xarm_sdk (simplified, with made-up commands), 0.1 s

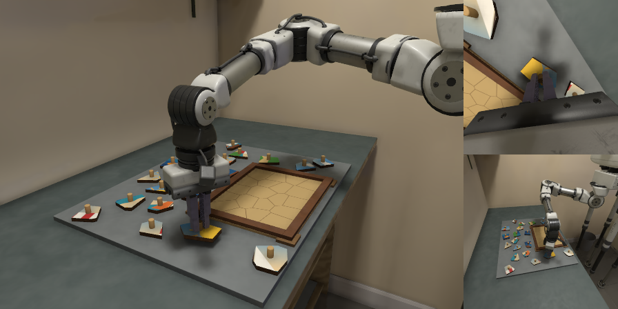R 626 211 50, 0 0 -100, 48 88 0, 10. Base. Camera 294 650 390, 48 -81 -35, -86 -50 -1
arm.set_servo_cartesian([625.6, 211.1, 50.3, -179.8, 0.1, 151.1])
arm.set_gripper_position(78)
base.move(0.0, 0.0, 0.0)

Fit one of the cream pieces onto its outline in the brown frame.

arm.set_servo_cartesian([625.8, 206.8, 75.2, -179.8, 0.0, 153.4])
arm.set_gripper_position(0)
